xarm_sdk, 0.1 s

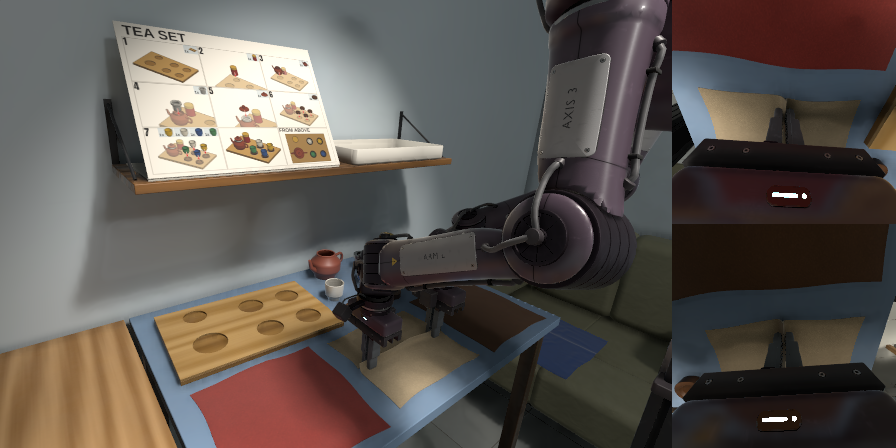R 325 46 14, 0 0 -100, -100 1 0, 5. L 329 241 14, 0 0 -100, 100 -2 0, 4. Base. Camera -109 695 502, 74 -59 -31, -61 -79 5
right.set_servo_cartesian([325.1, 45.6, 13.6, -180.0, 0.0, -90.8])
right.set_gripper_position(35)
left.set_servo_cartesian([329.5, 241.3, 13.5, 179.8, 0.1, 88.9])
left.set_gripper_position(34)
base.move(0.0, 0.0, 0.0)

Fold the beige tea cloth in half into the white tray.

right.set_servo_cartesian([324.3, 44.7, 11.9, -180.0, 0.1, -90.8])
right.set_gripper_position(8)
left.set_servo_cartesian([328.2, 241.4, 10.9, 180.0, 0.1, 89.0])
left.set_gripper_position(0)
